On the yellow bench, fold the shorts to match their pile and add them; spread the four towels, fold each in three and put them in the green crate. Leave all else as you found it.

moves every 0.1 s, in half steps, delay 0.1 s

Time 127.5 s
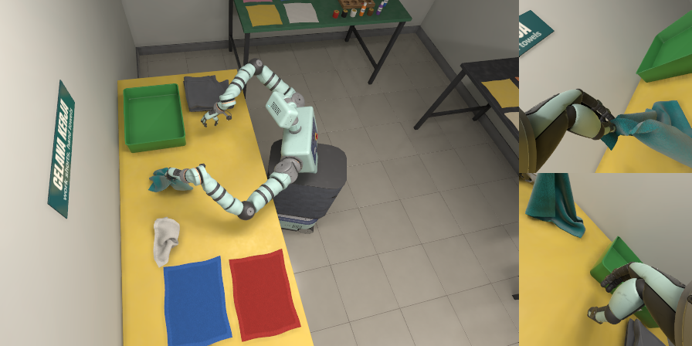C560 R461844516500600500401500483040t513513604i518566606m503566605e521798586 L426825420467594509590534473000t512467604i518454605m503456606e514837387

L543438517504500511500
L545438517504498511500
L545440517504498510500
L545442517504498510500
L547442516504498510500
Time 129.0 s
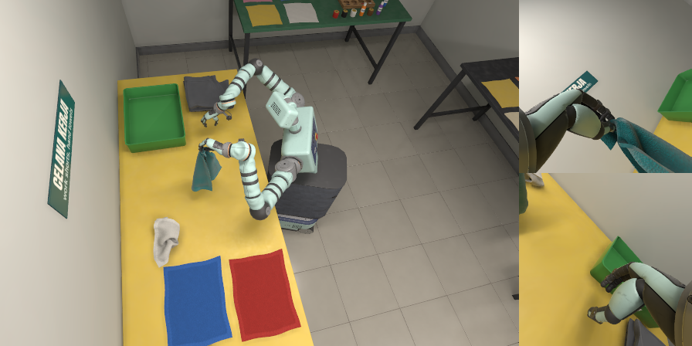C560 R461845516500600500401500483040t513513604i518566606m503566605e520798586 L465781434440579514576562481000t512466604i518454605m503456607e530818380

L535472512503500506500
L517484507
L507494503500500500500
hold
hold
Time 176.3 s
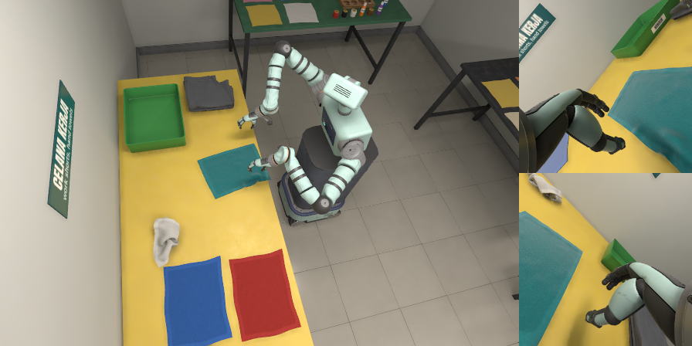C560 R511844515486599498402486489051t513508604i517571605m504571605e553763581 L526844447482598498598518508050t513492605i518429605m504430605e602821392

B527502501
L491504497500500498500 B539502501
R489506496502500498500 B547502501
B549502502
B546502502
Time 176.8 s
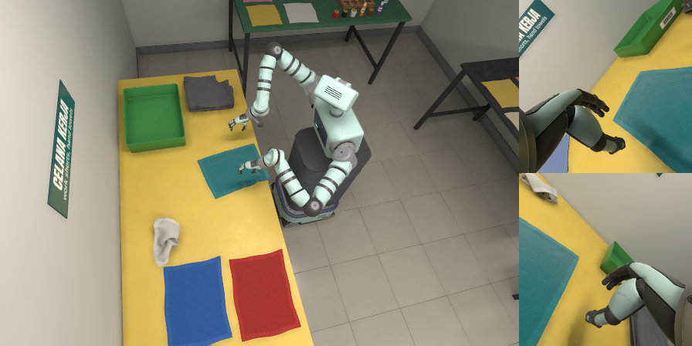C560 R495845510486599498402486488051t513508604i517571605m504571605e537764575 L511844441483598498598517509050t513492605i518429605m504430605e586821387

B539502501
B527502500
B513501500
hold
hold
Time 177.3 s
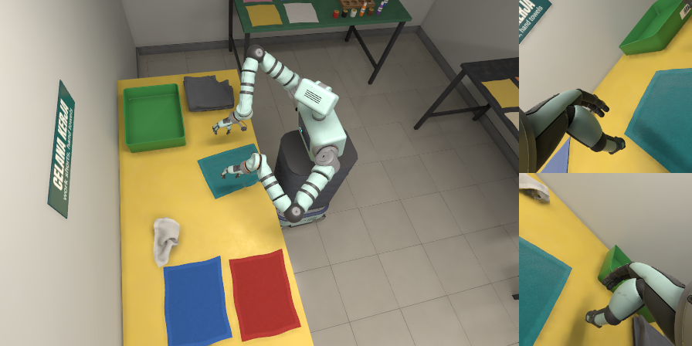C560 R477845503486599498402486488051t513508604i517571605m504571605e520763569 L493845435483599498598517509050t513492605i518429605m504430605e570820380

hold
hold
R494502499
hold
hold
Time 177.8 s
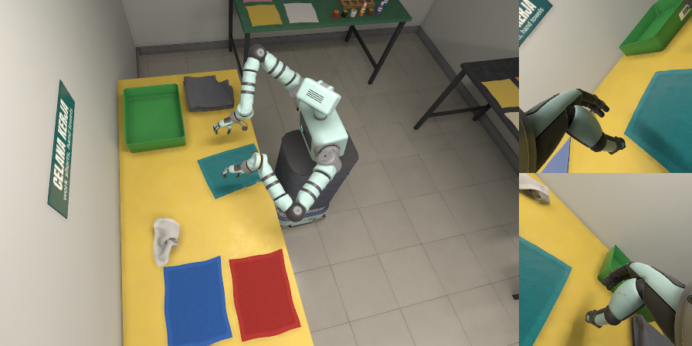C560 R478845504486599498402486488051t513508604i517571605m504571605e520763569 L494844435483599498598517509050t513492605i518429605m504430605e570821381

hold
hold
R493502493t500501500i500499500m500499500 L496502499500498498500t500499500i500501500m500501500
R481510481500498498500t500507500i500493500m500493500 L487510496502496498500t500494500i500507500m500507500
R469516471501496496500t500512500i500488500m500488500 L481516495501494496500t500488500i500512500m500512500
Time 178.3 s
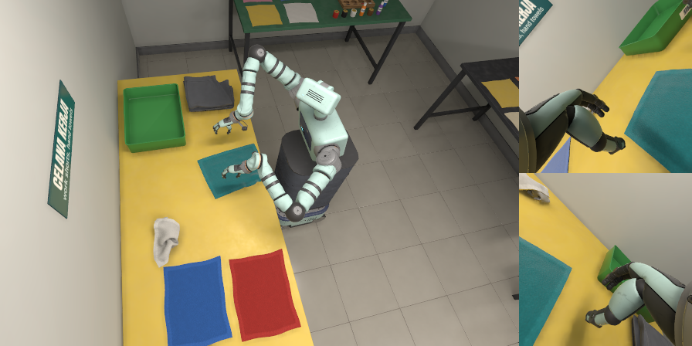C560 R477845503486599498402486488050t513508604i517571605m504571605e519764568 L494844435483599498598517510050t513492605i518429605m504430605e569821381

R461520464501496496500t500512500i500488500m500488500 L479520493501492494500i500512500m500512500
R459522462499494496500t500511500i500490500m500490500 L478522491501492496500t500489500i500511500m500510500
R459522462499494496500t500503500i500495500m500495500 L476522492501490496500t500496500i500506500m500505500
R459522462499494496500t500503500i500497500m500497500 L477522494501490494500t500496500m500503500
R459524462499494496500t500503499i500497499 L477524494501490494500t500496499i500503499
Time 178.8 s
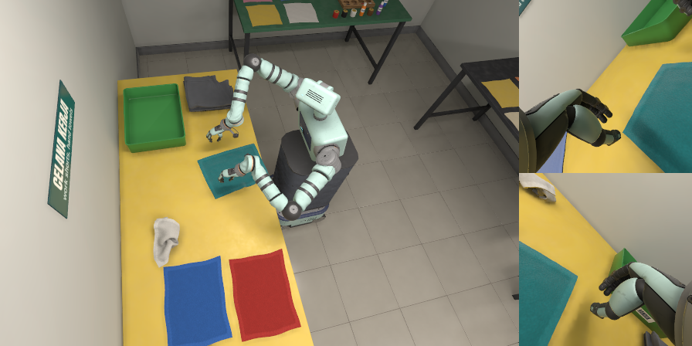C560 R467851493491600499402491484022t513521605i517556605m504556605e514771559 L487851433489599499598512517022t513479605i518444606m504444605e566824384

R459526464501494496500t501517495i500489497m500494498 L477526494501490494500t501486496i499510497m500505498
R459528464501494496500t500502500i500499500m500499500 L478528491501488494500t500498500i500502500m500501500
R464532466499492494500t501512496i500493498m500495498 L480532491501486492500t500502501i500497501
R469538471501492494500t499493502i500505502m500502501 L483538495503484491500m500498501
R476548480501494496500 L488546498503486493500
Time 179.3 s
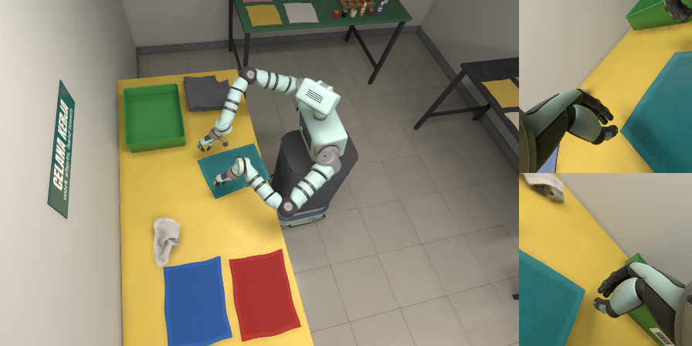C560 R456860482497600500403497478009t513530603i517550604m504552604e509782548 L480860430496600499596504528012t513473604i518448605m504447605e561827389

R487556486500496498500 L494554499501490496500i500499500
R492558491t500496501 L498558498500492498500
R495556495 L500556498498494500500
R500546498 L502546502500496502500
R502532502 L502532502
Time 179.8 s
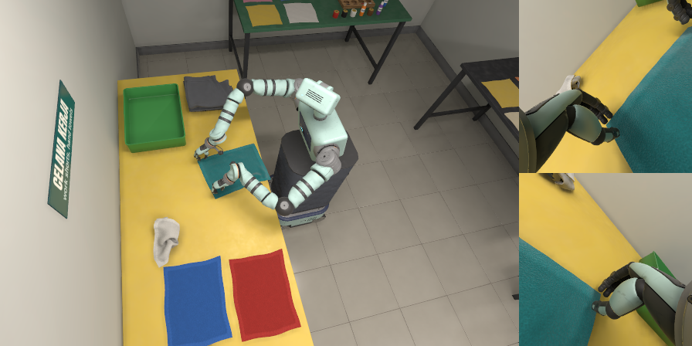C560 R451876478500600500403500475017t512524604i517554606m504554605e507795541 L478876429500600500593500538018t513476605i518445605m504446605e560834393

R502514502 L502514502500498500500
R502502502
hold
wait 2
R502498502 L502498502
L502500502
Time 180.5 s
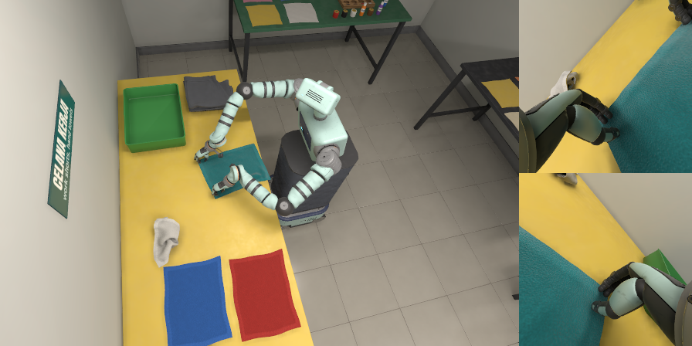C560 R451880478500600500403500475018t513524604i517554606m504554605e507799540 L478880429500600500592500539018t513476605i518445605m504446605e561837394

R504498501 L502500502
R504500501 L502500502
R502500502
R502500502
Rm499501500
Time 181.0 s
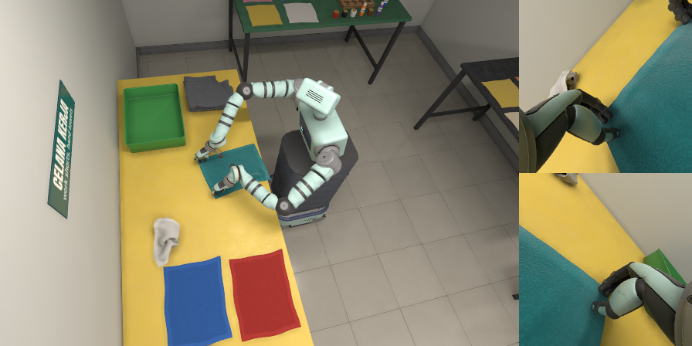C560 R451881478499600500403500475018t512524604i517554606m504554605e507799540 L478881429500600500592500539018t513476605i518445605m504446605e561837394

L500500500m500499500
hold
Ri501501499
hold
Lt500500499
Lm499499501
R499498504 L498498502
R497498507t501505499i499499500m500499500 L492498503500502500500
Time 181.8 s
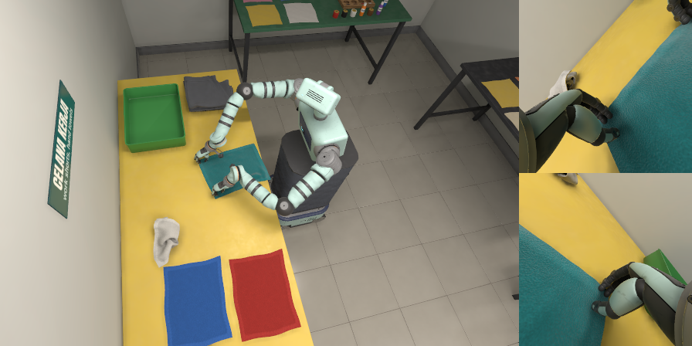C560 R451881478500600500403500475018t512524604i518555605m503555605e507799540 L478881429500600500592500539018t513476604i518446605m504446605e561837394

R494500511500502498500t501512497i499494499m501496499 L483500505498504500500
R490500514500504498500t502518494i499490497m501494498 L475498508498506500500
R488498514500506500500t501514496i500492498 L473498509500508500500t500500501m500498501
R489498516500506500500t500505499i500497500m500498500 L471500509500506500500
R489498516500506500500t500499501i500500501m500500501 L471500509500506502500m501498501
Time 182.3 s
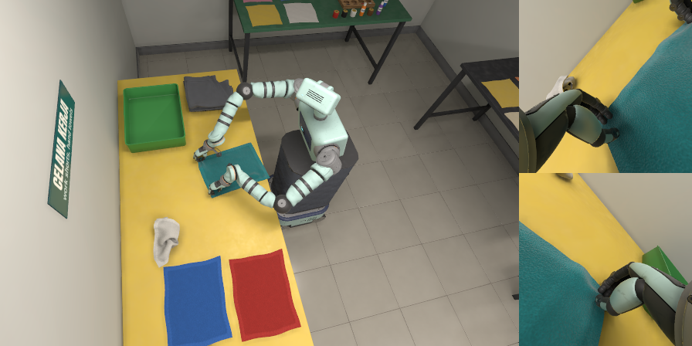C560 R449881480500600500403501477002t514535601i517550603m504550603e507800541 L473881431500600500594500535018t513476604i518446605m503446605e557836398

R488500514t500498501 L473500509500508502500i500499501
R488500514500504500500t500498501 L473500507500506500500i500498501
R489500516500506500500t499498501i500501500 L471500507500506500500
R487500516500506500500t499498501 L469500509500508500500
R487500516500506500500t499498501 L471500509500506500500
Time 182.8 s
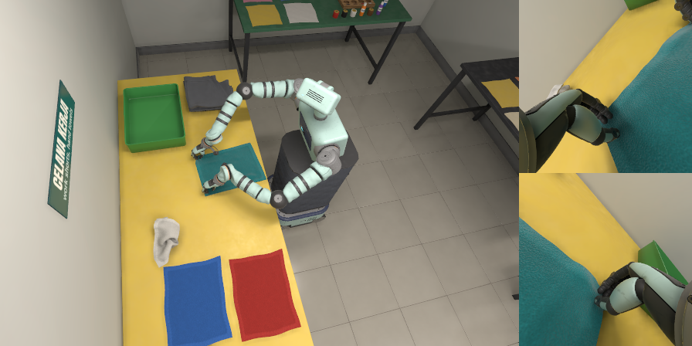C560 R445881484501600500402501482004t513533603i517550604m504550604e506801542 L465881432500600500596500529018t513476605i518446606m504446605e553835403

R488500514i500502501 L471500509498506502500t500499500i501498500m500498500
R488500514500504500500t500498501 L471500507498506502500
R490500514500506500500t500499500 L477500506500506500500
R492500512 L483500505500504500500
R495500509 L489500504i500499500m499498501
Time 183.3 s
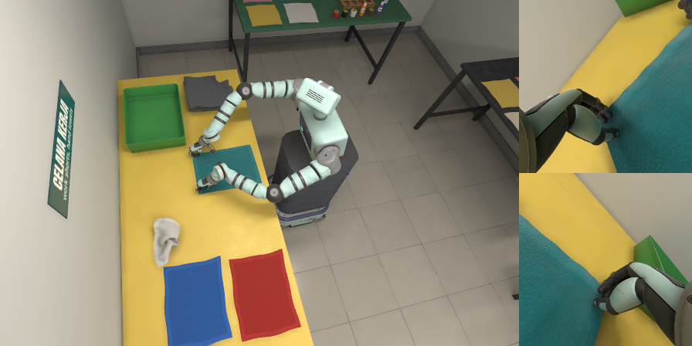C560 R441881488501600500401501487008t513530604i518551605m504549604e506802543 L457881434500600500597500524018t512476605i518445605m504445605e548833410

L496500503500502500500
R502500502 Lt500500499m499499501
Lt501500499
Li500499500
R504490501t499497500i500502500m499502501 L504490501t501507500i500492500m500492500
